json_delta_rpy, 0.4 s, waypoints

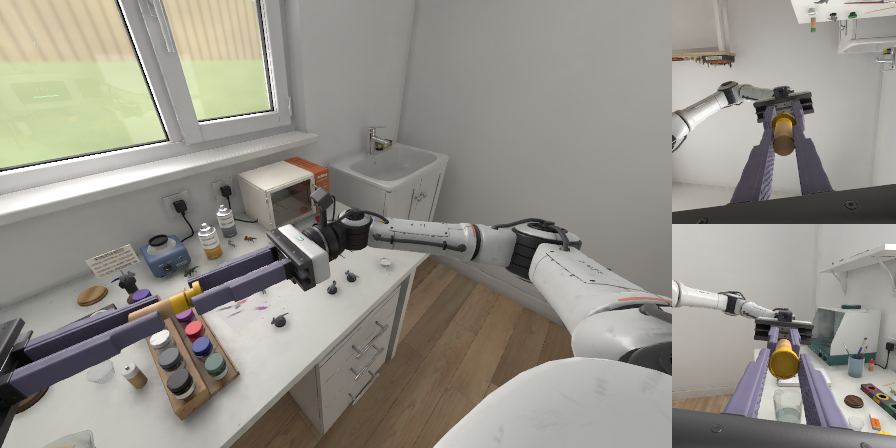R 430 -32 314, 0 100 0, 99 0 -15, 35. L 430 28 313, 0 -100 0, 99 0 -11, 22. Base. Head -35 34. Camera 143 -51 578, 68 -47 -56, -57 -82 0

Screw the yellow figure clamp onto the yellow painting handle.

{"right": {"position": {"x": 0.1, "y": -0.1, "z": 0.0}, "rotation": {"roll": 0.0, "pitch": 8.8, "yaw": 0.0}, "grip": 0.20}, "left": {"rotation": {"roll": 0.0, "pitch": -8.8, "yaw": 0.0}, "grip": 0.00}, "base": {"forward": 0.1, "left": 0.0, "turn_left": 0.0}}
